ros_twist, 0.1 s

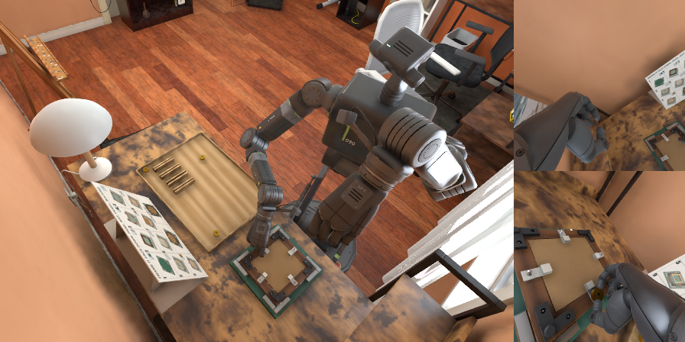R 457 -129 51, 0 1 -100, 95 31 1, 9, tips 17 29 106, 23 63 108, 7 44 66, -10 40 59, -21 40 54. L 581 34 621, 0 0 -100, -97 25 0, 6, tips 17 -32 106, 18 -62 108, 6 -43 74, -10 -41 66, -22 -39 59. Base. Camera 893 36 1145, -52 -27 -81, -56 82 8

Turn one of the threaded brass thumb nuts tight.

right_twist: {linear: {x: -0.005, y: 0.000, z: 0.000}, angular: {x: 0.01, y: 0.00, z: -0.86}}
right_gripper: {position: 0.000}
right_thumb: {thumb_x: 0.000, thumb_y: 0.000, thumb_z: 0.000}
right_index: {index_x: 0.000, index_y: 0.000, index_z: 0.000}
right_middle: {middle_x: 0.000, middle_y: 0.000, middle_z: 0.000}
right_ring: {ring_x: 0.000, ring_y: 0.000, ring_z: 0.000}
right_little: {little_x: 0.000, little_y: 0.000, little_z: 0.000}
left_twist: {linear: {x: -0.002, y: 0.004, z: 0.001}, angular: {x: 0.00, y: 0.00, z: 0.00}}
left_gripper: {position: 0.006}
left_thumb: {thumb_x: 0.000, thumb_y: 0.000, thumb_z: 0.000}
left_index: {index_x: 0.000, index_y: 0.000, index_z: 0.000}
left_middle: {middle_x: 0.000, middle_y: 0.000, middle_z: 0.000}
left_ring: {ring_x: 0.000, ring_y: 0.000, ring_z: 0.000}
left_little: {little_x: 0.000, little_y: 0.000, little_z: 0.000}
cmd_vel: {linear: {x: 0.000, y: 0.000}, angular: {z: 0.00}}
